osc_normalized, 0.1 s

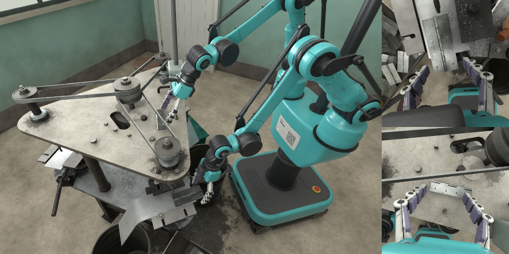R 715 -8 926, 51 -2 -86, -6 -100 0, 92. L 626 194 657, 28 3 -96, 12 -99 0, 86. Camera 774 646 1458, -18 -71 -68, -97 24 0

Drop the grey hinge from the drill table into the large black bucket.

[0.028, -0.028, -0.031, 0.000, 0.000, 0.000, -0.59, 0.000, 0.000, 0.000, 0.000, 0.000, 0.000, -0.48]
